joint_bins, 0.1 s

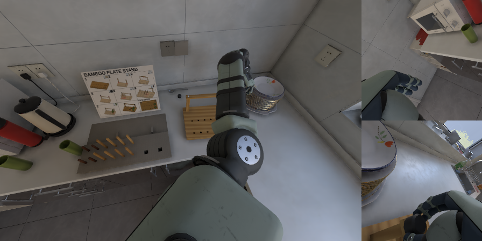R joints 112 53 -44 44 30 -81 95, 186 -725 985, 0 1 -100, -99 16 0, 25, tips 13 20 104, 21 58 105, 5 57 105, -9 36 47. L joints 157 -8 -58 120 -31 -10 6, 411 454 1155, 1 0 -100, -82 -58 -1, 81, tips 13 10 103, 18 -89 104, 3 -89 105, -11 -90 102. Torso joints 780. Base. Head -48 56. Camera 100 -55 1500, 37 -41 -83, -74 -67 0

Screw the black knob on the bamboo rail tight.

140 122 125 146 130 148 117 93 128 126 128 128 130 128 128 130 128 128 128 128 128 128 128 128 128 128 128 255 128 128 128 128 128 128 128 128 128 128 128 128 128 128 128 128 128 128
